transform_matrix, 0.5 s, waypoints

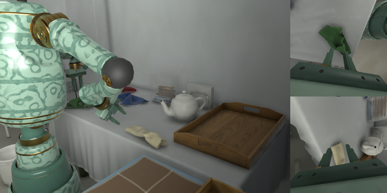R 293 -271 73, 67 0 -74, 74 -1 67, 45. L 363 190 124, 0 0 -100, -100 0 0, 31. Base. Camera -338 -1049 495, 68 66 -31, 68 -73 -5
right matrix: 0.009 0.742 0.670 0.293 1.000 -0.014 0.003 -0.271 0.011 0.670 -0.742 0.073; gripper: 0.045
left matrix: -0.002 -1.000 0.002 0.363 -1.000 0.002 -0.004 0.190 0.004 -0.002 -1.000 0.124; gripper: 0.031
base: 0.000 0.000 0.000

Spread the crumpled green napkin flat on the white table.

right matrix: -0.002 0.775 0.632 0.306 1.000 -0.007 0.012 -0.260 0.014 0.632 -0.775 0.078
left matrix: -0.002 -1.000 0.002 0.363 -1.000 0.002 -0.003 0.190 0.003 -0.002 -1.000 0.124
